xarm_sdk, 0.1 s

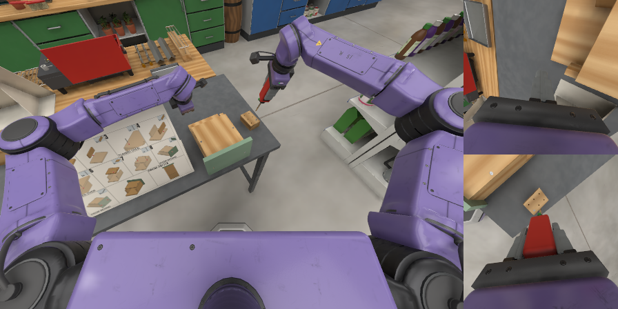R 626 -141 242, 30 11 -95, 95 4 30, 46. L 608 201 168, 43 25 -87, -75 -43 -50, 0. Base. Head 0 60. Camera 117 0 637, 50 0 -87, 0 -100 0
right.set_servo_cartesian([626.1, -141.0, 241.9, 162.4, -5.2, 94.1])
right.set_gripper_position(416)
left.set_servo_cartesian([607.9, 201.2, 168.4, -150.2, 0.0, -60.4])
left.set_gripper_position(0)
base.move(0.0, 0.0, 0.0)
head.move(-0.1, 60.3)

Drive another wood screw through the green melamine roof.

right.set_servo_cartesian([644.5, -126.3, 246.1, 171.6, -0.8, 97.1])
right.set_gripper_position(325)
left.set_servo_cartesian([607.5, 201.1, 168.6, -150.2, -0.1, -60.4])
left.set_gripper_position(4)
base.move(0.1, 0.0, 0.0)
